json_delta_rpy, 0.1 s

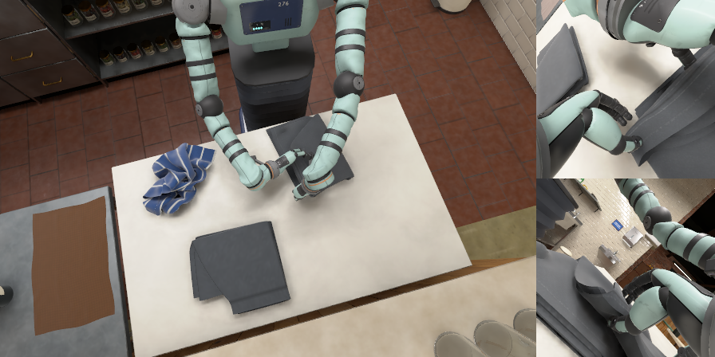R 454 35 897, -21 57 -80, -28 74 61, 32, tips 13 16 104, 18 61 106, 3 60 105. L 579 47 892, -15 41 -90, -31 85 43, 28, tips 12 -19 105, 18 -60 105, 3 -60 106. Base. Camera 828 -89 1943, -29 0 -96, 14 99 -4

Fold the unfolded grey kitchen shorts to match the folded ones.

{"right": {"position": {"x": 0.1, "y": -0.9, "z": 1.0}, "grip": 0.46, "thumb": {"thumb_x": 0.2, "thumb_y": -1.4, "thumb_z": 0.1}, "index": {"index_x": 0.0, "index_y": 1.3, "index_z": 0.0}, "middle": {"middle_x": 0.0, "middle_y": 1.3, "middle_z": 0.0}}, "left": {"position": {"x": 0.7, "y": -0.6, "z": 0.2}, "grip": 0.41, "thumb": {"thumb_x": -0.6, "thumb_y": 1.2, "thumb_z": 0.1}, "index": {"index_x": 0.2, "index_y": -1.5, "index_z": 0.0}, "middle": {"middle_x": 0.0, "middle_y": -1.7, "middle_z": 0.0}}}
